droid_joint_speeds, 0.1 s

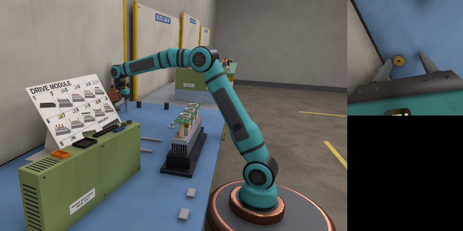R joints 20 29 77 0 73 -105, 878 -301 19, 0 0 -100, -100 8 0, 74. Camera 297 1130 433, 16 -95 -28, -98 -18 4

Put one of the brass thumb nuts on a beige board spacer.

[0.00, 0.00, 0.00, 0.00, 0.00, 0.00, 0.69]
